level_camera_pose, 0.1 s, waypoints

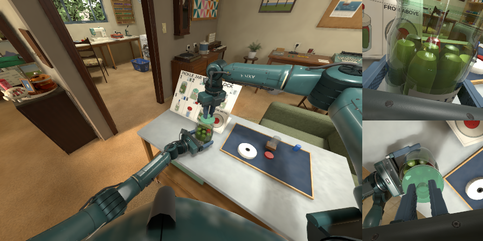R 128 361 442, -1 100 -1, 91 1 40, 20. L 129 509 439, 85 8 53, 53 0 -85, 96. Base. Camera 1369, 0 67 75, 100 0 0
R532590361499600499591501540020 L532627360585508553553500415096 B500500500

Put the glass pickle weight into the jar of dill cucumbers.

R528592360500600499590501544010 L532627360585508553553500415087
